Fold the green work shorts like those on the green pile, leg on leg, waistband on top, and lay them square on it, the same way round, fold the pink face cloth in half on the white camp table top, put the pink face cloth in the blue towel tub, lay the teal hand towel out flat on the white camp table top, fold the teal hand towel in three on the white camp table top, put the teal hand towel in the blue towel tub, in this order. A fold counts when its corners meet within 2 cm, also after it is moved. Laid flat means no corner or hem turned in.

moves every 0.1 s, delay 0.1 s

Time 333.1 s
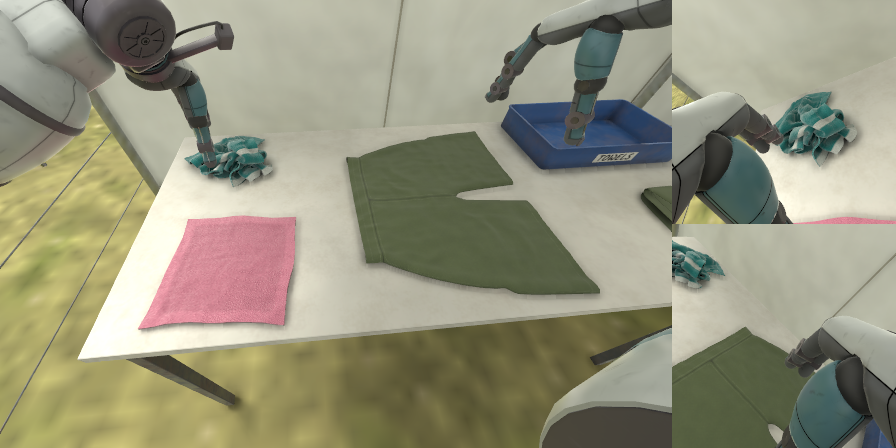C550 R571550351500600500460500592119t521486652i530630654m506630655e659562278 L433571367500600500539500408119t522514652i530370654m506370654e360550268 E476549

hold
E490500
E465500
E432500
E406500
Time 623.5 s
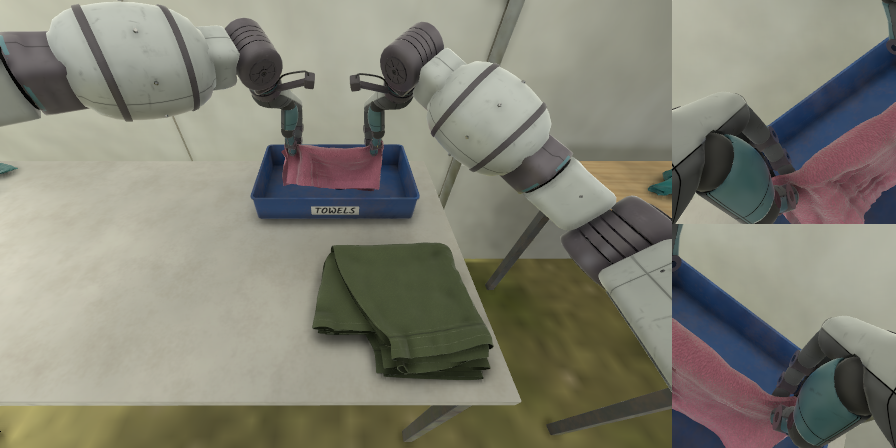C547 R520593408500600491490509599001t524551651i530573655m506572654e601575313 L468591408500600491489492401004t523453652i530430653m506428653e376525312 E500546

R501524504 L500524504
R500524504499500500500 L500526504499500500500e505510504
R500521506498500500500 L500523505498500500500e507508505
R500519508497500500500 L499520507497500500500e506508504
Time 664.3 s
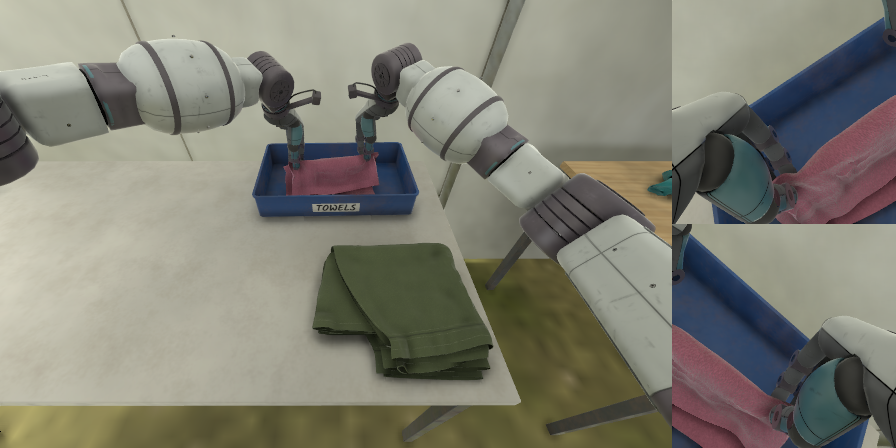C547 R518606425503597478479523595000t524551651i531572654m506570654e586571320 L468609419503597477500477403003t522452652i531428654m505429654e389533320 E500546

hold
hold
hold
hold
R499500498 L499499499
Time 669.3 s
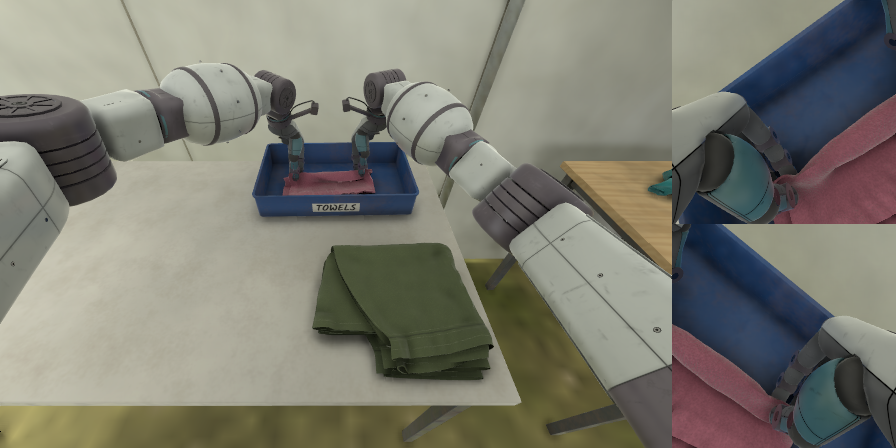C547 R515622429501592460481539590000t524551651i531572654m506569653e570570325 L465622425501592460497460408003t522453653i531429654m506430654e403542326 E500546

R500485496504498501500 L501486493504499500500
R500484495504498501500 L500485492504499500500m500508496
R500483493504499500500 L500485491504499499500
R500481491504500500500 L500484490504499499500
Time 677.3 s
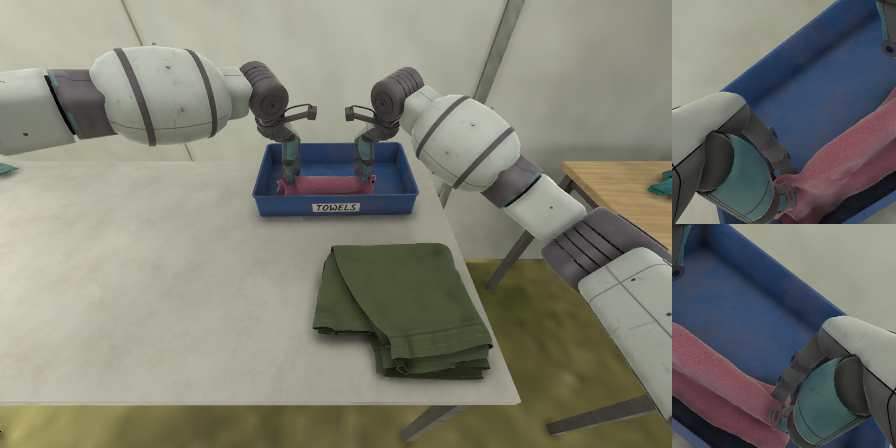C547 R515613407498597474483525595000t524551651i531572655m506569653e596581313 L465610404498597474496474403003t521452653i531429655m505430654e380532315 E500546

R500497511499498500500 L500502508499498500500
R500498512498498500500 L499503509498497500500
R500498513498497499500 L500503509498497499500
R499500513499497499500 L500503510498497499500
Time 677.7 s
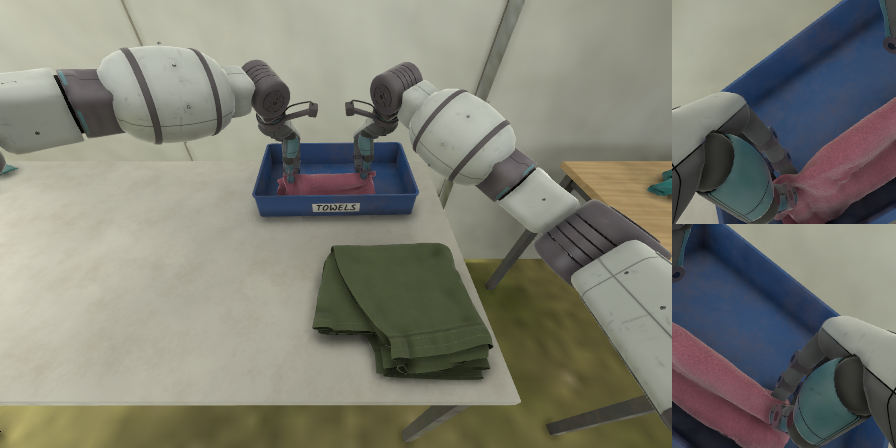C547 R515612411499596472481527594000t524551651i531572655m506569653e593579315 L465611407499596472499472404003t521453653i531429655m505430654e382533317 E500546

R499501514498498499500 L499505510498498500500e510501506
R500502513498498500500 L500505509498499501500e511500506
R500505512498498500500 L500506508498499501500e510501505
R500507511498499500500 L500506508498499500500
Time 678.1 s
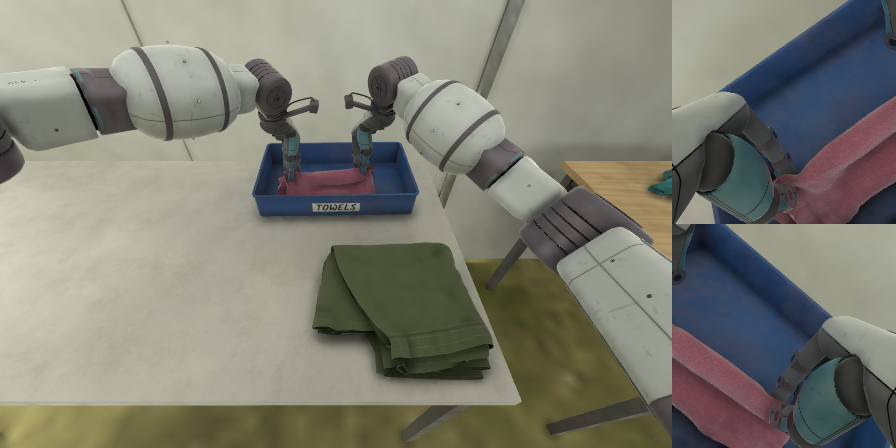C547 R515612416501595469477531592000t524551651i531572655m506569653e587576319 L465612410500595469502469405003t521453653i531429654m505430654e386533319 E500546

R499508509498500500500 L499507507498499500500
R499506507498500500500 L500505506
R500503504 L500502503
L500501500500500500500
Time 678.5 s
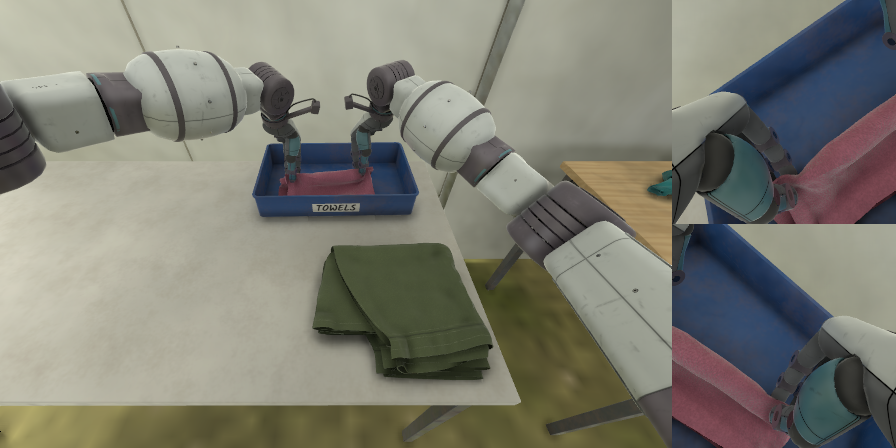C547 R515615420501594466476534591000t525551651i531572655m506569653e582575321 L465615413501594466503466406003t521453653i531429654m505430654e390535321 E500546

hold
hold
R500501500
R500501501 L500500501
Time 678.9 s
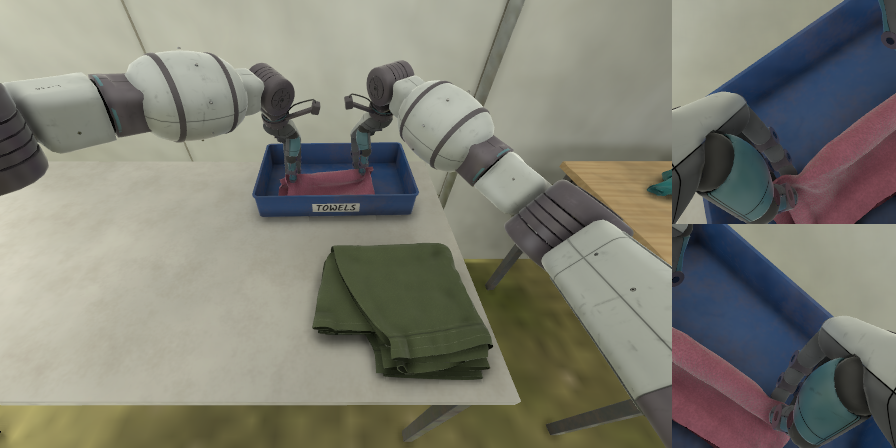C547 R515615421501594466476534591000t525551651i531572655m506569653e582575321 L465615413501594466503466406003t521453653i531429654m505430654e390536321 E500546

R501503503501500500500 L500502504
R502505506 L501505507501500500500
R502508509502500500500 L502508509
R502508510 L502508510502501500500
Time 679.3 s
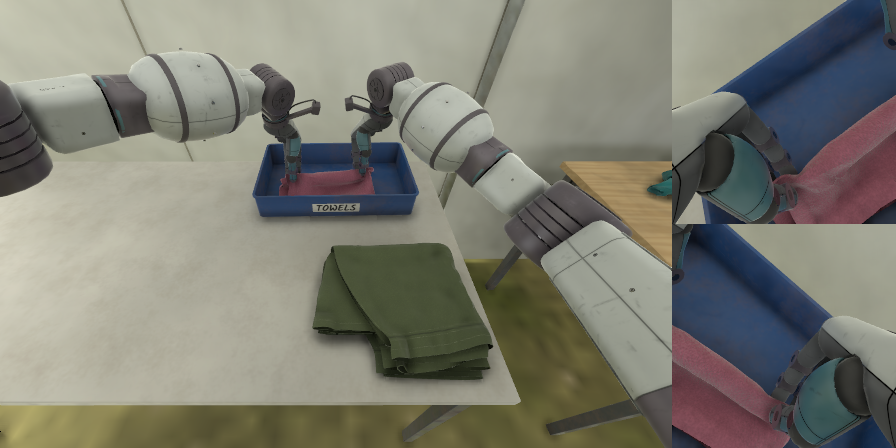C547 R515617422501594466476533591000t525551651i531572655m506569653e581575321 L465616415501594466503466406003t521453653i531429654m505430654e391536322 E500546

R502509509503500500500 L501508510503501500500
R502508509503501500500 L501508510503501500500
R501508507504501500500 L501508509503501500500
R500507506505501500500 L500507509504501500500
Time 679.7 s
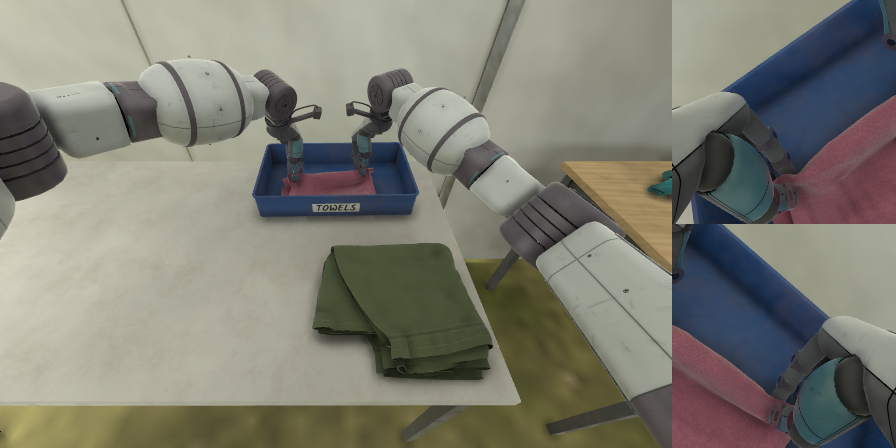C547 R516621427501595470477529593000t524551651i531572655m506569653e580576321 L466620420501595470502470405003t521453653i531429654m505430654e394539323 E500546

R500507505505501500500 L499507508506501500500
R500506505506501500500 L500506507506501500500
R500506504506501500500 L499506506506501500500e496500498
R500505503506501500500e509505496 L500506505506502499500
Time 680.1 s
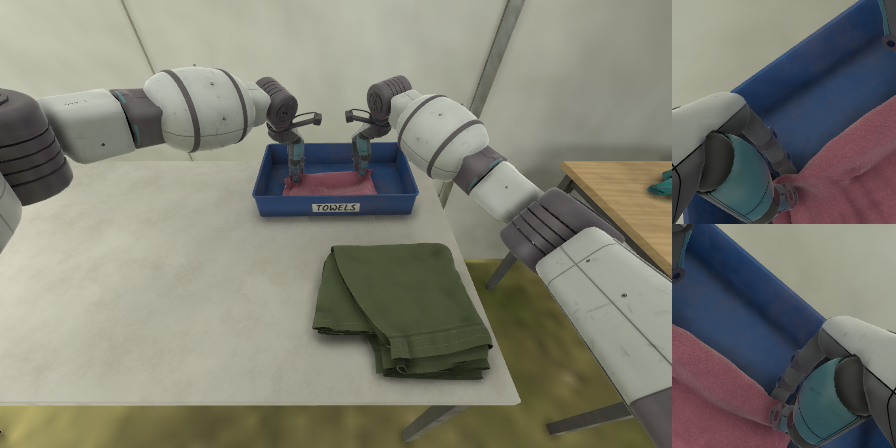C547 R516623429501597477478523595000t524551651i531572655m506569653e581578320 L466623423500597476501476403003t521452653i531429655m505430654e394541323 E500546

R500504501506501500500e510504495 L500505504506502499500
R500504500506502500500 L499504503506501500500
R500503499505502500500 L500502502506501500500
R500503498505501500500 L500503501505501500500
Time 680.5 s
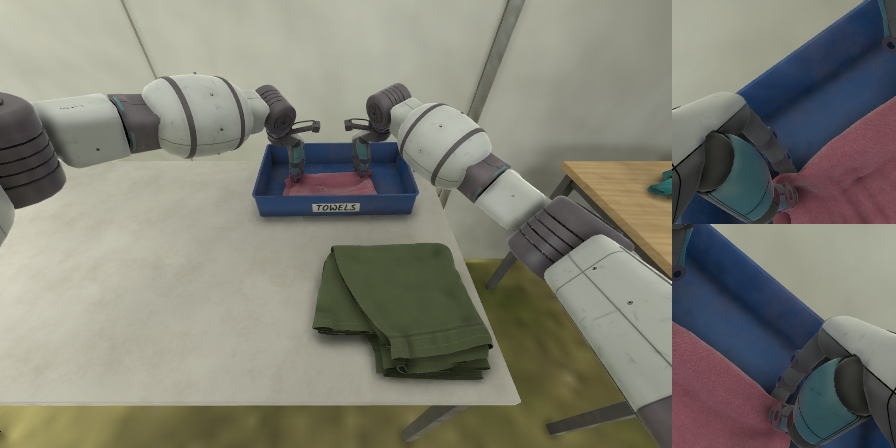C547 R516625430500599485480514597000t524551651i531572655m506569653e585580318 L466625426500599484499484401002t521452653i531429655m505430654e392541322 E500546

R500502500505500500500 L499502501505501500500
R500502500504500500500 L500502501505501500500
R501502499503501500500 L500501500504501500500
R501501499503501500500 L500501500503500500500
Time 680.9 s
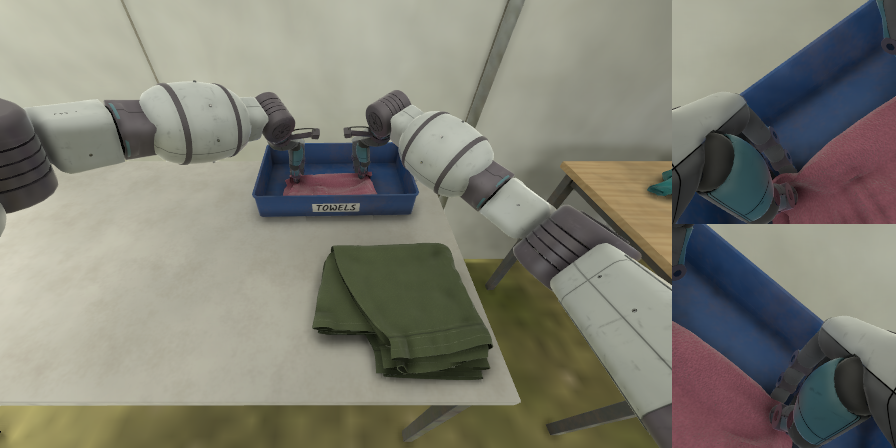C547 R516626430500600492481508598000t524551651i531572655m506569653e587583316 L466626426500600492497492400002t521452652i531429655m505430654e389542321 E500546

L500500500502500500500
R500500500
hold
hold
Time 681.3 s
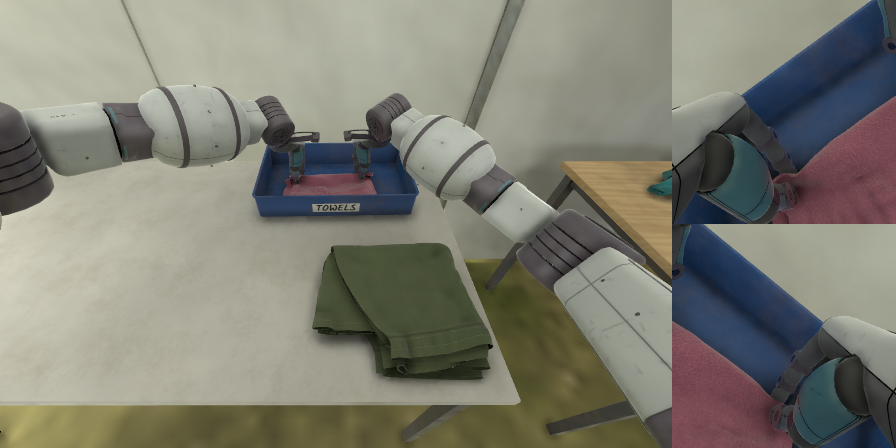C547 R516626430500600495482505598000t524551651i531572655m506569653e588584315 L466626426500600495497495400002t521452652i531429655m505430654e388542320 E500546

R499500499499500500500 L500500499499500500500
R499500498498500500500 L499500498498500500500
R498500497497500500500 L498500498497500500500
R498501496497501500500 L498500497497501500500
R498501496496501500500 L498501496496501499500
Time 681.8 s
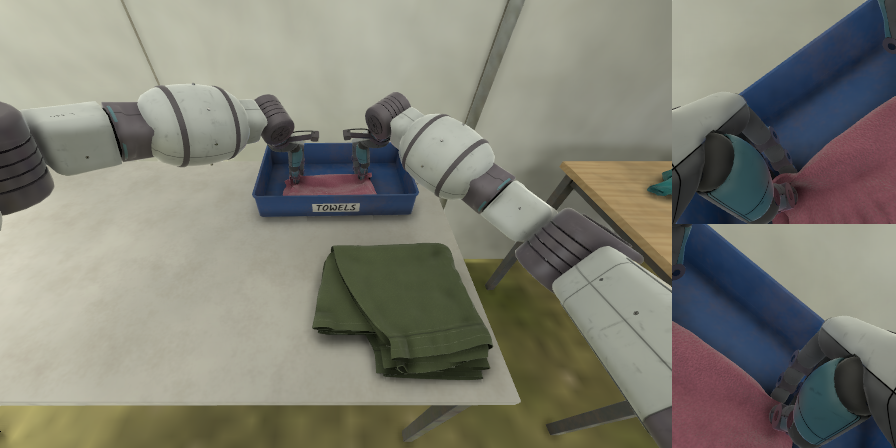C547 R515626429500600492482508598000t524551651i531572655m506569653e588583315 L465626426500600492497492400002t521452652i531429655m505430654e388542320 E500546

R498501496496500500500 L498501496496500499500
R497500496496500500500 L498501496495500500500
R498500495495501499500 L498500496495501500500
R498500495495501499500 L498500496496501500500
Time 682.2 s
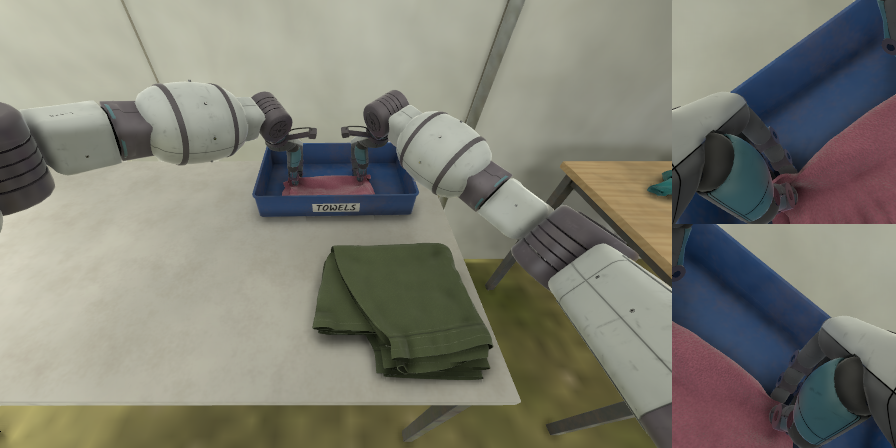C547 R514627427500599486483513598000t524551651i531572655m506569653e586583316 L465627424500599486496486401002t521452652i531429655m505430654e389542320 E500546

R497500495496500500500 L497500496496500500500
R497501496496500500500 L498501496496500500500e502496501
R498500497496500500500 L499500497496500500500
R498500497497500500500 L498500498497500500500
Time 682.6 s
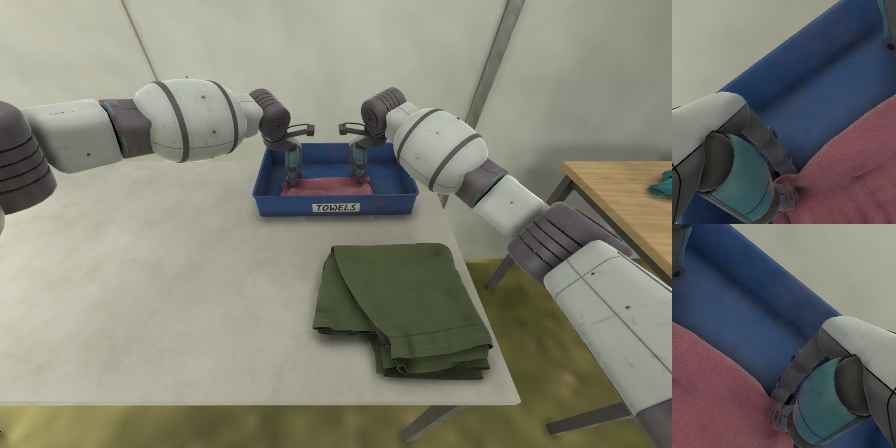C547 R513627425500598480484520597000t524551651i531572655m506569653e584582317 L464627422501598480495480402002t521452653i531429655m505430654e389542320 E500546

R499500497497501500500 L498501498497500500500
L499501498
L500500499
hold
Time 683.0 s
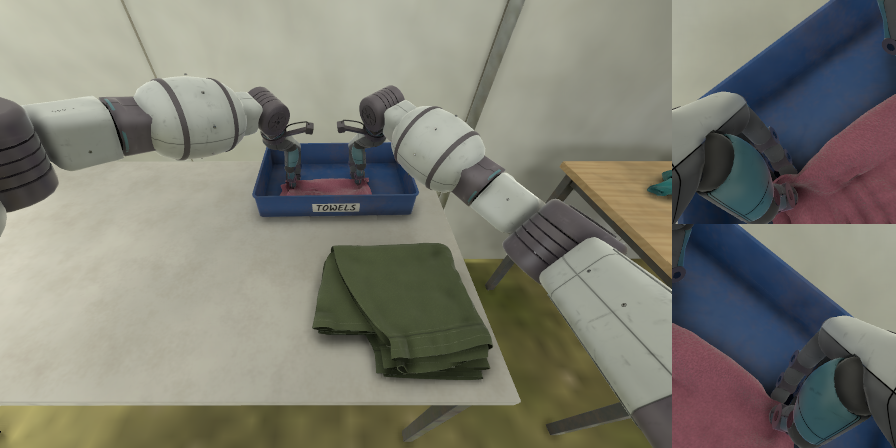C547 R513627423500597476484524596000t524551651i531572655m506569653e583581318 L463627421501597476495476403002t521452653i531429655m505430654e390541321 E500546

hold
R500500499 L500500499499501500500
R500500498499500500500 L499500498
R500501497498500500500 L499500498498501499500
R499500496498500500500 L499500497
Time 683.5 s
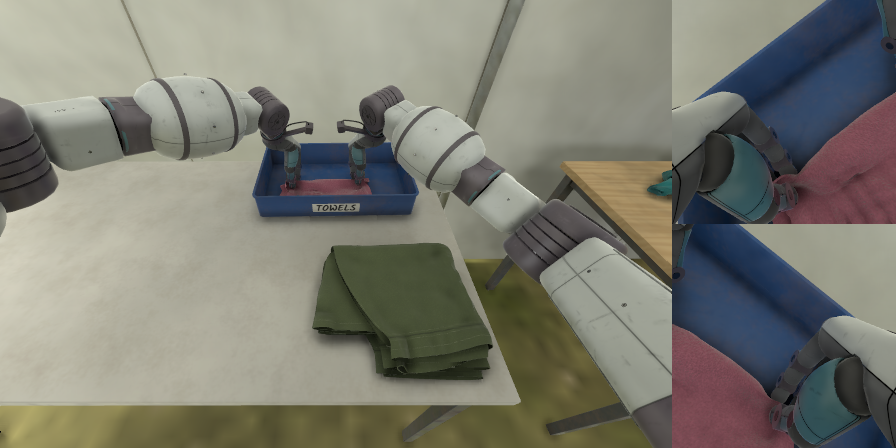C547 R513627423500597475484524596000t524551651i531572655m506569653e583581318 L463627420500597475495475403002t521452653i531429655m505430654e390541321 E500546

R499500496498501499500 L500500497498500500500
R500500495497501499500 L500500497498501500500
R500500495 L500500496497501500500
R500500495498500500500 L499501496497501500500
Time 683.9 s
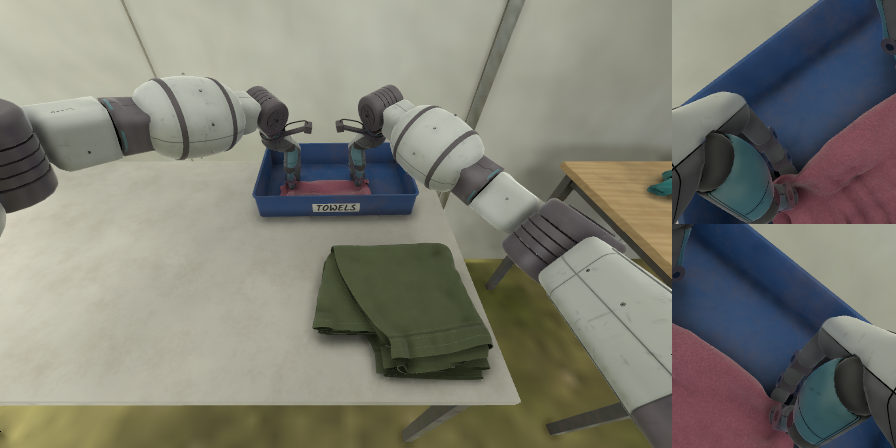C547 R513627421501596472485528595000t524551651i531572655m506569653e582581318 L463627419501596472493472404002t522452653i531429655m505430654e389542321 E500546

R499500495497501500500 L499500497497501499500
R499500496497501500500 L499500497
R499500496497500500500 L499500497498500500500
R500500496498500499500m500494498 L499500496498501500500
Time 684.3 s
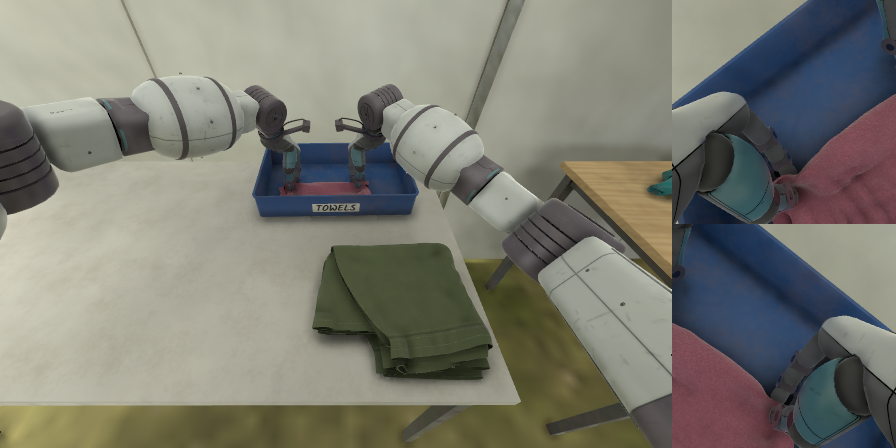C547 R512627419501595469486531594000t524551651i531572655m506569653e582581318 L462627417501595469492469405002t522453653i531429655m505430654e389542320 E500546

R500500496498501499500 L500500497498501500500
Ri498483494 L499500498498500500500
R499500499t500519493 L500500499
hold
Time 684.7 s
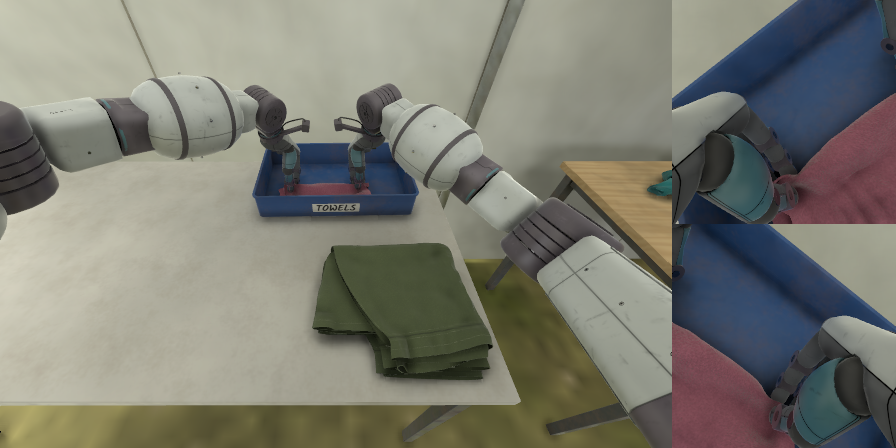C547 R512627417501594466487534593000t524550651i530572655m505568654e582581319 L462627416501594466492466406002t522453653i531429655m505430654e389542320 E500546

hold
Rt501520492i500482493m501494497
Lm501508497
R501501500t500514495i500486495m501496498 Lt502483494i499512496m501506498
Rt499502499i500494498m500501500 L499501501t501495498i499504498m501501499
Rt498492501i501501499m500506500 Lt500504500i499497500m500496500
R500501500t498493502i501500500m500504501 Lt500503500i499499500m500498500
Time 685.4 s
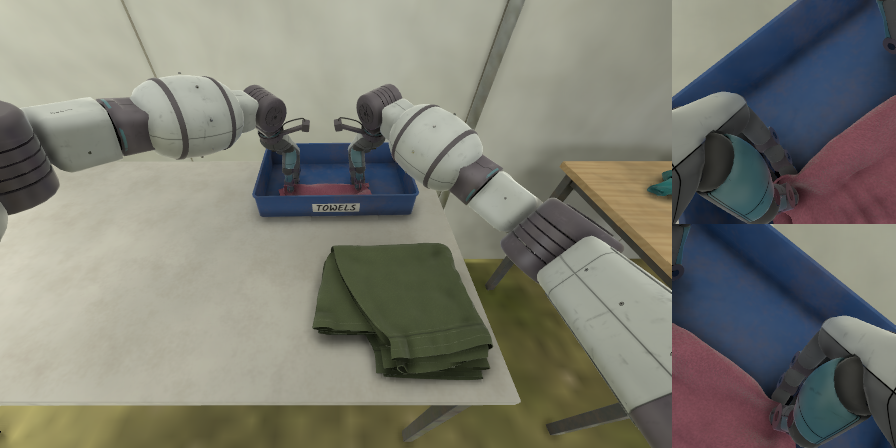C547 R512627417501594466487534593000t524550652i529572655m506569654e582581318 L462627416501594466492466406003t522453653i530429655m506430654e389543320 E500546

R500501501t498490502i500504500m500506501 L500500501501500500500t500506500i500496500m500495500
R500501501501500501500t499495501i500503501m500502501
R500500502t499495500i500505500m500505500 L500500502502500500500t500507500i500494500m500495500
R500500502502500500500t500501500i500500499m500500499 L500500503t500502500i500498500m500498500
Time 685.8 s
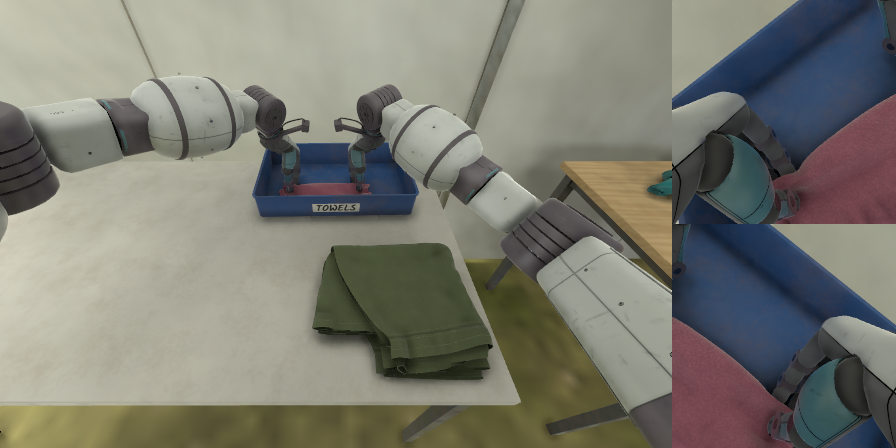C547 R512627417501594467487533593014t521540654i530575655m506575655e582581318 L462627416501594467492467406014t521459653i530425654m506425654e389543320 E500546

R500499503t500498500i500503500m500503500 L500500503501500500500t500504500i500496500m500496500
R500500503502500500500t500500499i500501500m500501500 L500500503501500500500t500501500i500498500m500498500
R500499504t500496499i500504500m500504500 L500500504502500500500t500505500i500495500m500495500
R500499504501500500500t500499500i500501500m500501500 L500500504502500500500t500502500i500498500m500498500
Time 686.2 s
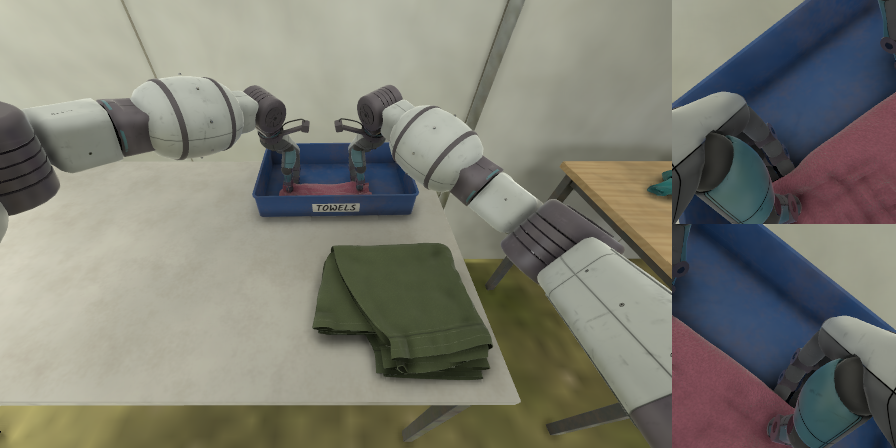C547 R512627419501595469487531594018t521539654i530577655m506577654e582582318 L462627418501595469492469405022t521463653i530421654m506421654e389543320 E500546

R499499504502500500500t500496500i500503500m500503500 L500499504502500500500t500505500i500496500m500495500
R499500504t500498500e502497501 L500499504t500502500i500498500m500498500
R500500504502500500500t500495500i500505500m500505500 L500500504502500500500t500505500i500495500m500495500
R501499504t500499500i500501500m500501500 L500500503t500501500i500498500m500499500
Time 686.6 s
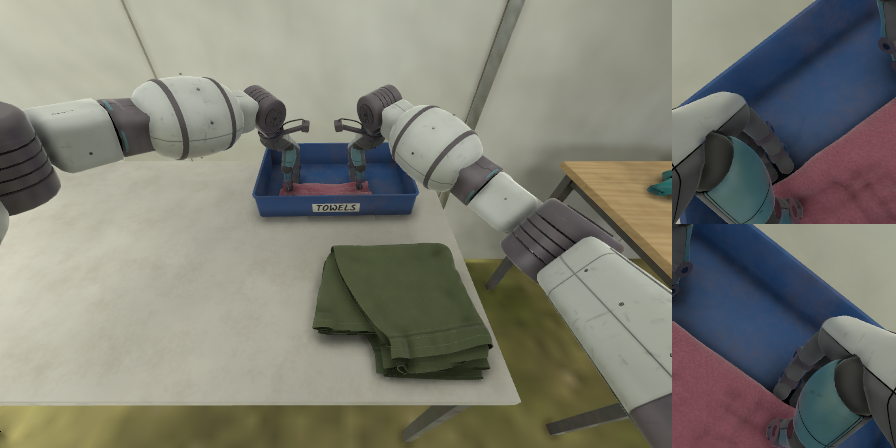C547 R512627420501596471487529595024t521536653i530580655m506580654e582581319 L462627419501596471492471405030t521468653i530417655m506417654e390543321 E500546

R500499504501500500500t500496500i500504500m500503500 L500498503502500500500t500504500i500496500m500496500
R499496504502500500500t500499500i500501500m500501500 L500495504t500502500i500499500m500498500e501495501
R499493504t500495500i500505500m500505500 L500493505501500500500t500505500i500495500m500495500e502493501
R500491504502500500500t500499500i500501500m500501500 L500490504502500500500t500502500i500499500m500498500
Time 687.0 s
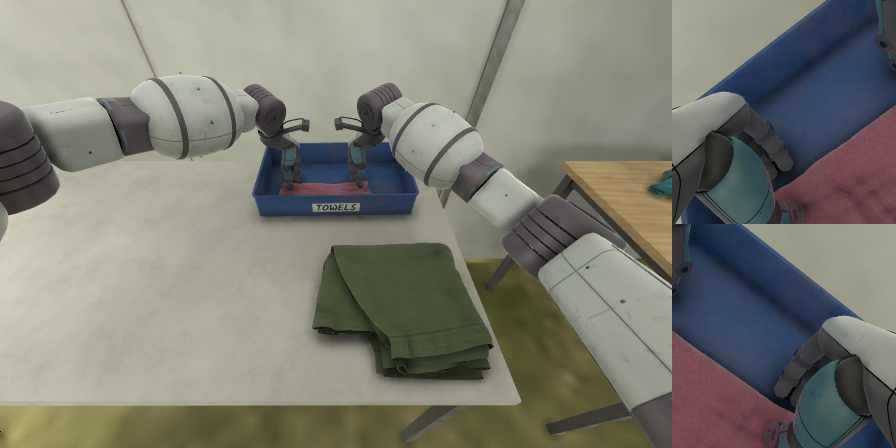C547 R512626422501596473487527595030t521533653i530584655m506583654e582580319 L462626421501596473492474404037t521471653i530413655m506413654e390542321 E500546

R500489504t500496500i500504500m500504500 L500489503t500505500i500496500m500496500
R500489501501500500500t501494500i500506500m500506500 L500489502501500500500i500497500m500497500
R500487501501500500500t501493500i500507500m500507500 L500488501501500500500m500497500
R500487500t500499500i499500500m501500500 L500487499m500499500
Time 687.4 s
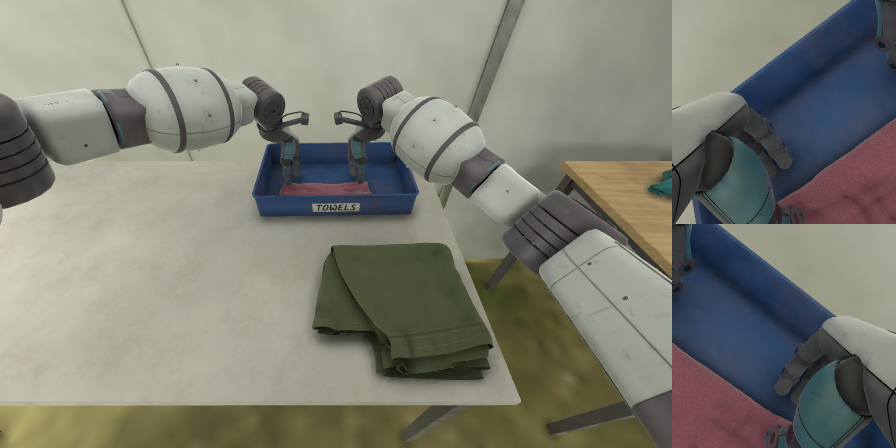C547 R512621424500597475487525596038t521529653i530588655m506588654e582578320 L462621423501597475492475403045t521475653i530409655m506409654e390540321 E500546

R500486499t500498500i500501500m500501500 L500486499t501502500i500498500m500499500
R500484497t500497500i500502500m500502500 L500484498m500499500
R501482496 L500483497i500499500
R500481496t500499500i500501500m500501500 L500481496m500499500e496488498
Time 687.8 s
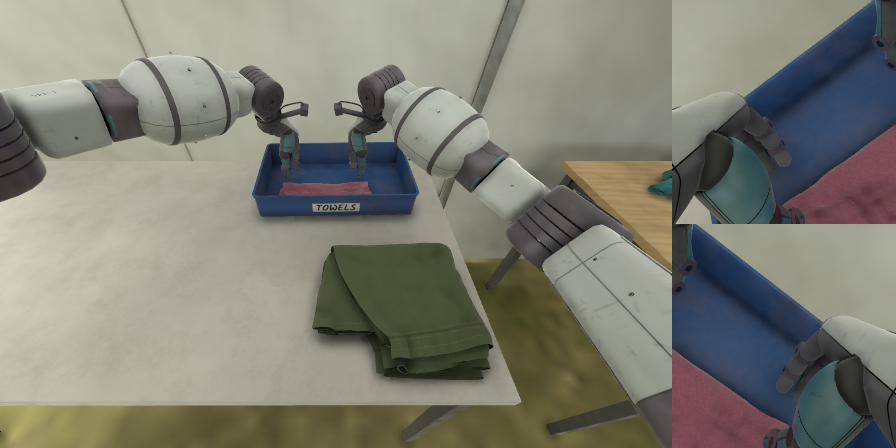C547 R512615423501597476487524596045t521525653i530591655m506591655e583576320 L462615422501597476492476403049t521477653i530407655m506407654e388537320 E500546

R500480495t500499500i500501500m500501500 L500480495e495488497
R500481494t500499500m500501500 L500480494e495489497
R500488496 L500488496e497493498
R500496499 L500495499
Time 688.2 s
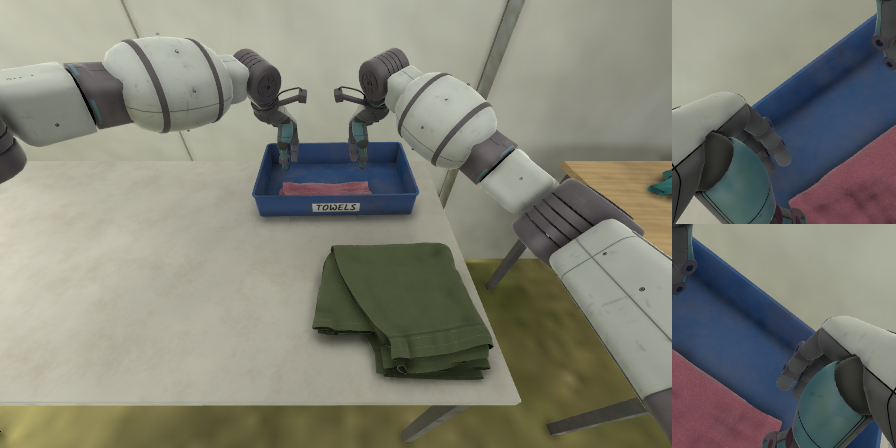C547 R512607421500597476487524596050t521523653i530593655m506593655e584573321 L462607420501597476492476403050t522477653i530407655m506406654e386533319 E500546

hold
hold
hold
hold
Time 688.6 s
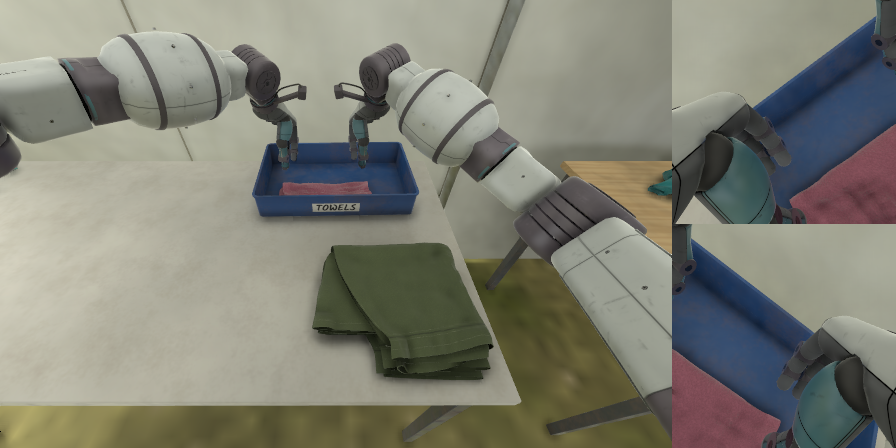C547 R512606421501597476487524596051t521522653i530593655m506594655e585573321 L462606420501597476492476403051t522477653i530407655m506406654e386532318 E500546

R500499499
L501499499
hold
L500500500
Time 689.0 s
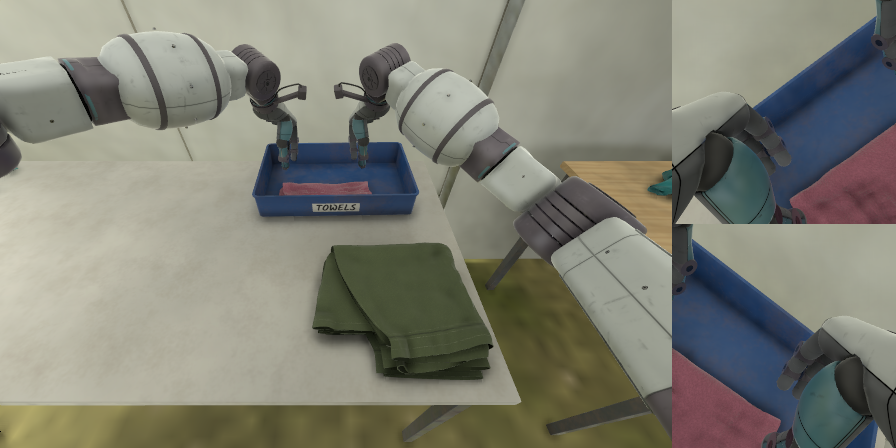C547 R512606421501597476487524596051t521522653i530593655m506594655e585573321 L462606420501597476492476403051t522477653i530407655m506406654e386532319 E500546

hold
hold
R500505499502500500500 L500504499501500500500
R500510497503500500500t500499500i500501500m500501500 L500509497503500500500t500501500i500499500m500499500
R500514496504501500500 L500514495504500500500
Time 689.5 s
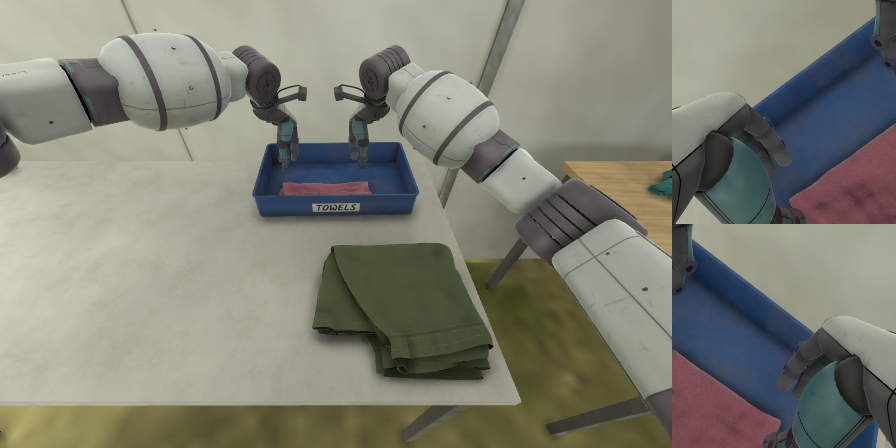C547 R512607420501597477487523597051t521522653i530593655m506594655e585573320 L462607419501597477492477403051t522477653i530407655m506406654e385532319 E500546

R500515497505501500500 L500516495505499500500
R500518497506501500500 L499519495506499500500
R501519498506501500500e511512491 L500520496506499500500
R500519498505500500500e509510492 L500520496505500501500e495506497
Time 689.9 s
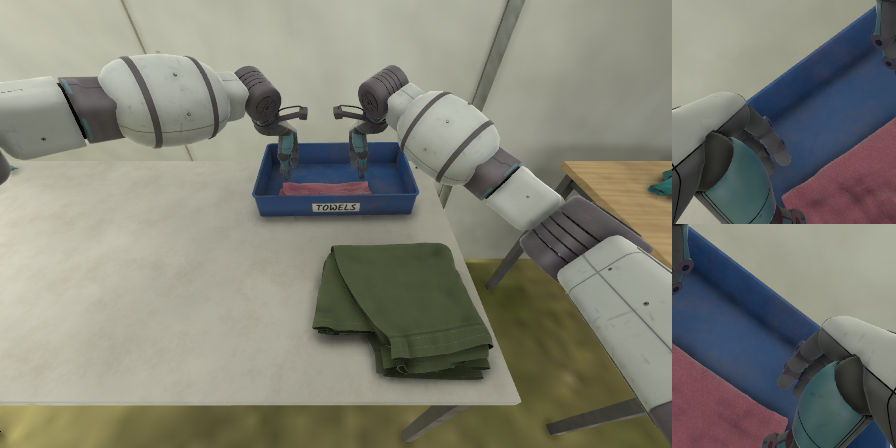C547 R512614419500599485489515598052t521522653i530594655m506595655e589579317 L462614418501599485493485401052t522478653i530406655m506406654e382535317 E500546

R500519498504500500500 L500519497504500501500e497505498
R500519499503501500500 L500518499503500500500e499507499
R500518499502500500500 L500518499
R500515499 L500515500501500500500
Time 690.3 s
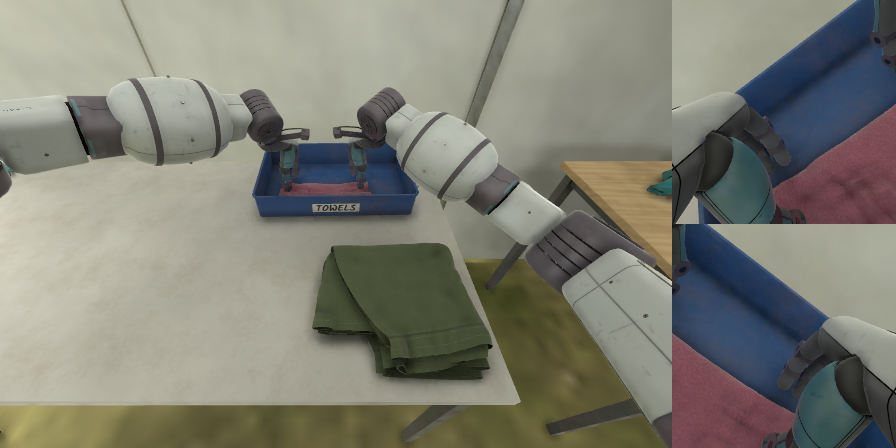C547 R512623419500600490489510599052t521522653i530594655m506595655e591584314 L462623417500599490493490401052t522478653i530406655m506406654e380539316 E500546

R500512499501500500500 L500513499501500500500
R500506500 L500507500
R500502500
L500499500
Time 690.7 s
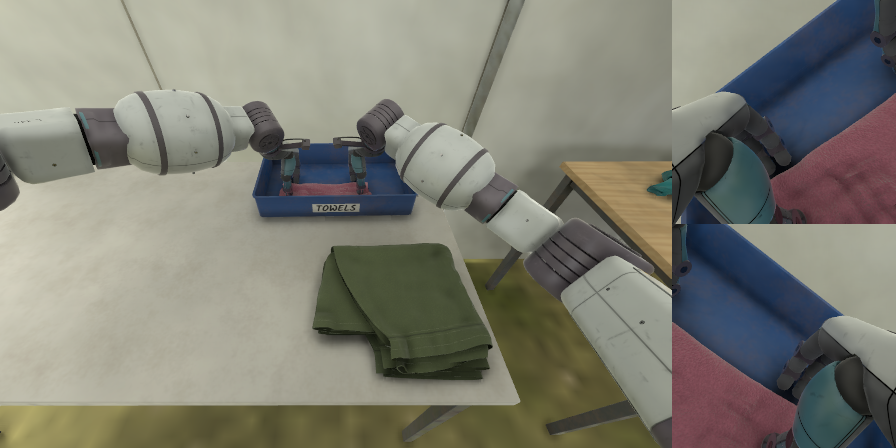C547 R512627419501600491489509599052t521522653i530594655m506595655e592586312 L462627417500600491493491401052t522478653i530406655m506406654e380542316 E500546

R500500500
L500500500
R500501500 L500501500
R500502500 L500503500
R500503500 L500503500
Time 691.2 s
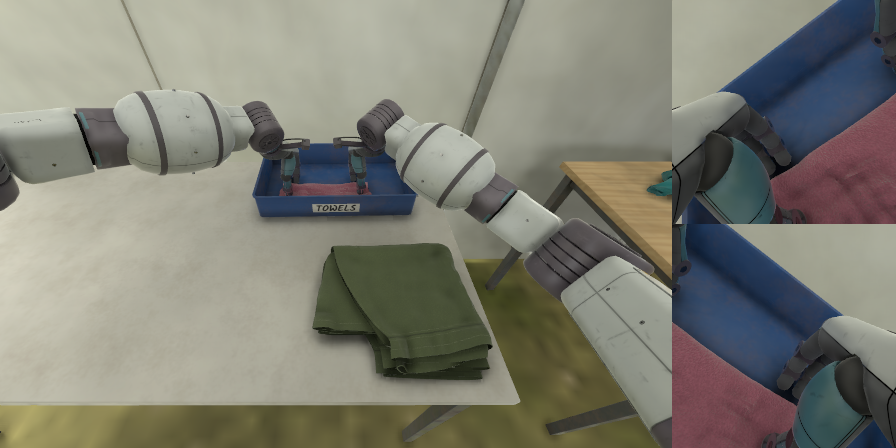C547 R512627419500600491489509599052t521522653i530594655m506595655e592586312 L462627417500600491493491401052t522478653i530406655m506406654e380542316 E500546

R500504500 L500503500
R500503500 L500503500
R500503500 L500504500
R500503500 L500504500t500501501
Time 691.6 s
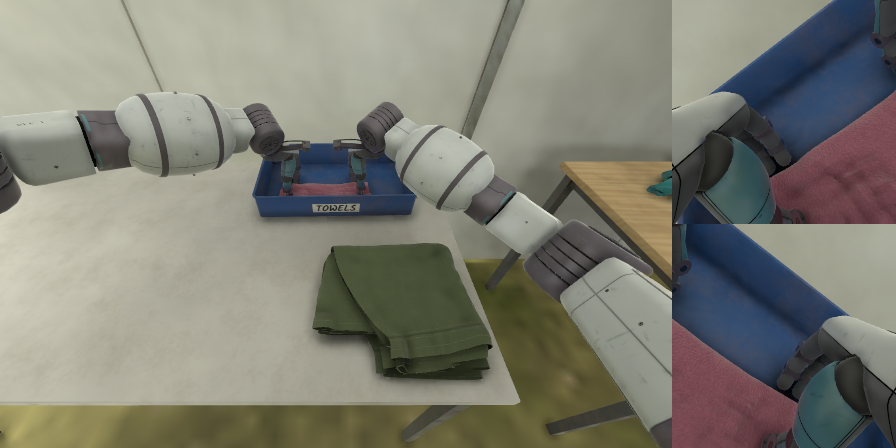C547 R512629419500600491489509599052t521522653i530594655m506595655e591587312 L462628417500600491493491401052t521478653i530406655m506406654e380542316 E500546

R500504500 Li500499500
hold
Ri500501500
Rt501499500 Li500498500
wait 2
Li500498501
Rt500502500i500499500m500498500 Lt500498499i500501500m500502500
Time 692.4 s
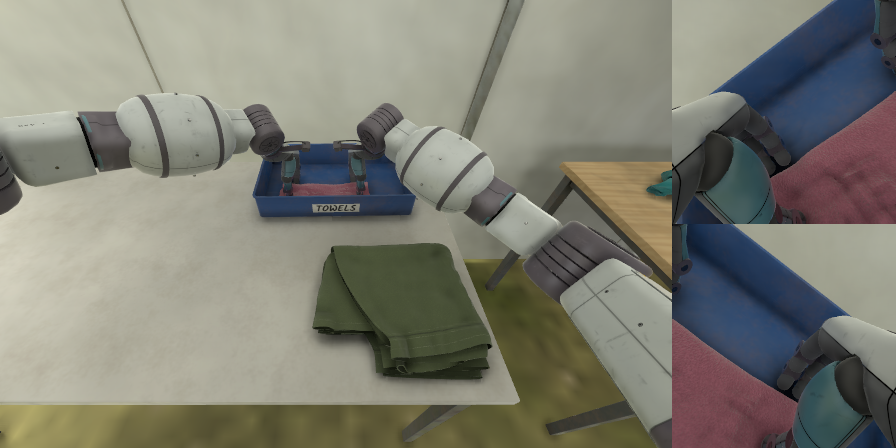C546 R512629419500600492489508599052t521521653i530594654m506594655e591587312 L462628417501600491493492401052t521479654i530406655m506406654e380543316 E500546

R500504500499500500500t500503500m500499500 L500504499t500496499m500501500
R500504499t500508499i500495499m500497499 L499504498t500492499i500504500m500502500
R500504498498500500500t501516498i500490499m500495499 L499504498498500500500t501485498i500509499m500504499
R501504498t501515498i500490499m500495499 L499504498t501485498i500509499
R501503498498500499500t502519496i500487498m500493499 L500504498498500501500t502480496i500513498m500508499
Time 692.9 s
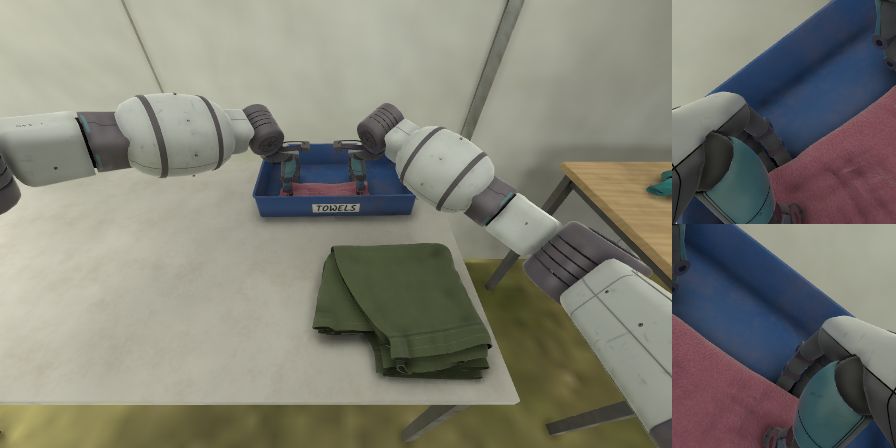C546 R512629419500600491489509599038t522531652i530588654m506590654e591587312 L462629417501600490493491401039t522469652i530411654m506409654e380543316 E500546

R500503498t501518495i500487497m500491498 L500503498t502482495i500513497m500509498
R500503498499500500500t501515496i500489498m500492499 L500503498498500500500t501485496i500512498m500508499
R500503498499500500500t501511498i500492499m500493499 L499503498t501489497i500509498m500507499
R500502498498500500500t500509498i500493499m500494499 L499502498t500493499m500505500
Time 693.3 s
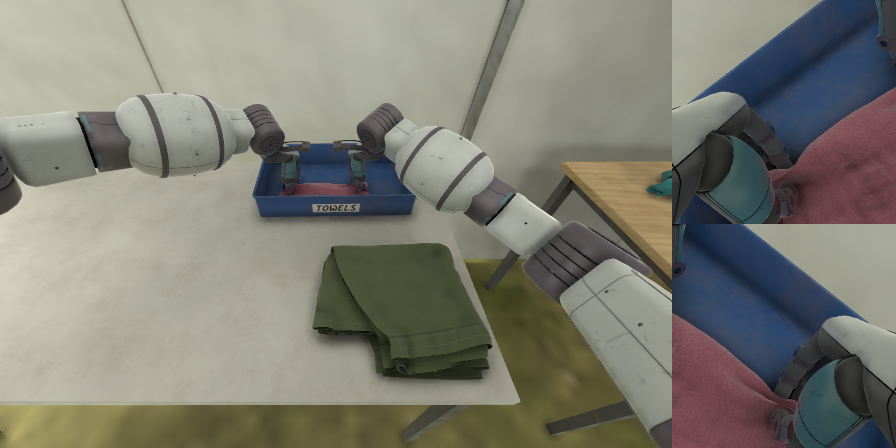C547 R512629417500599489489511599013t523546649i530577652m506582653e591587312 L462629415500599488493488401011t523452648i530423652m506418652e380543316 E500546

R500503498t500509498i500491498m500494499 L500503498499500501500t500492498i500507498m500505499
R501503498m500494499 L500503498m500505500
R502504498499500500500t501510497i499490497m500494499 L500503498498500500500t500492498i499508498m500505499
R501504498498500499500t501511497m500494499 L499504498t501491498i499509498
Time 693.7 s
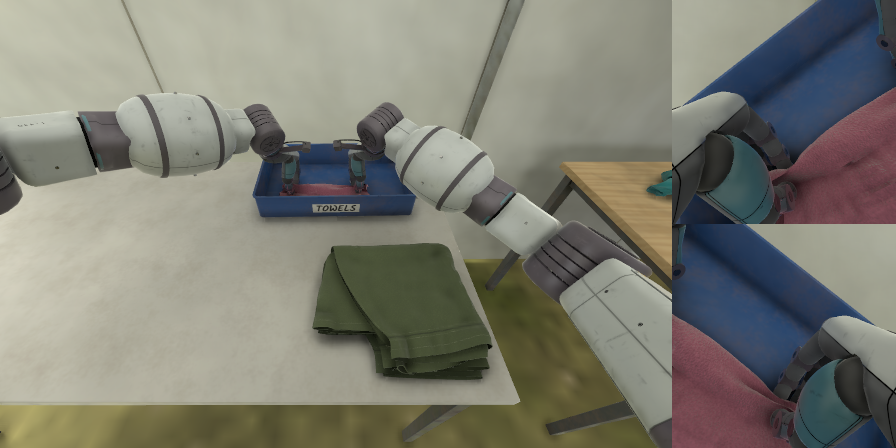C546 R512629417500599488489512599010t522547650i530576653m506578653e591587312 L462629415500599487493487401007t523450649i530424652m506422653e380543316 E500546

R501504498t501512497i499490498 L499504498i499510498m500505499
R501504497t501513496i500489497m501494499 L499504498499500500500t501490497i500511498m501506499
R502504497499500500500t502514496i500488497 L499504497498500501500t501489496i500512497
R502504498498500500500t502515495i500487496m500493498 L499505497498500501500t501487496i500513496m501507498
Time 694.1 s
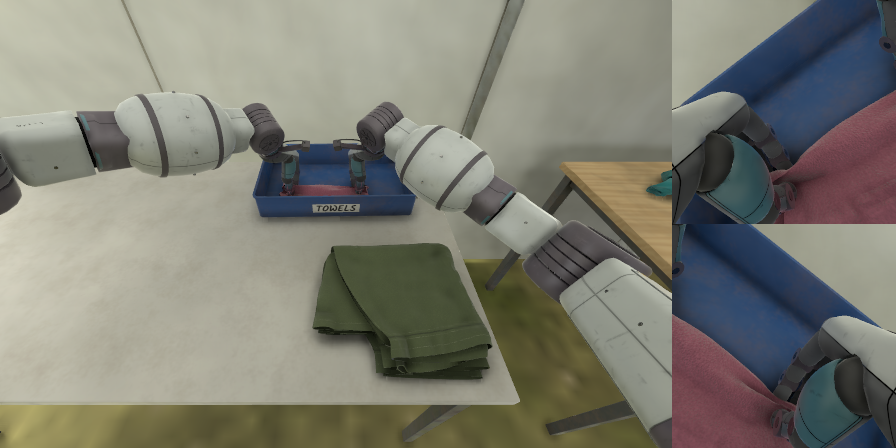C546 R512629416501599486489514598008t522547650i530575653m506576653e592587312 L462629414500599486493486401006t523450650i530425653m506424654e380543316 E500546

R501504498m500494498 L499505497
R501504498498500499500t502516495i500487496m500494498 L498505497498500500500
R501504498i500487496 L498504497t501486495i500513496m500507497
R501504498m500494498 L499504498498500501500
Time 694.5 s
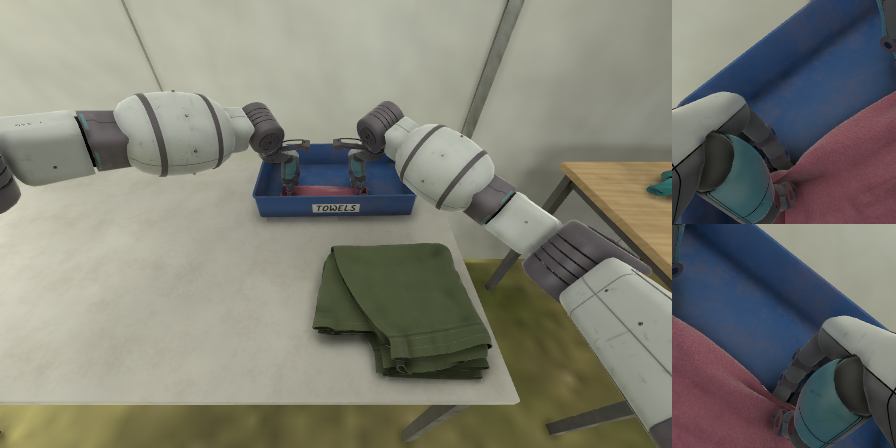C546 R512629415501599484489516598006t521547651i530574653m506574653e591587313 L462629413500599484493484401005t523450650i530425653m506424654e380543316 E500546

R502504497499500500500t503517494i499486496 L499505498
Rm500494498 L499505498i499514496
Rm500494498
Rt503518494i499486495m500493498 L498504499
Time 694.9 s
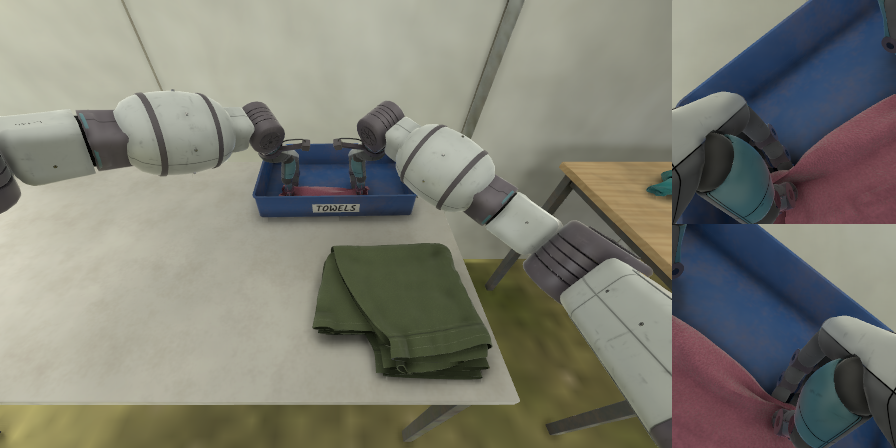C546 R512629414501599484489516598005t520548651i530573654m506573653e591587312 L462629412500599484493484402005t523450650i530425654m506425654e380542316 E500546

R501505500499500499500 Lt501485494m500508497
Ri499485495 Lt501484494
R502504500t504519493
Rm501493498 Li499514495
hold
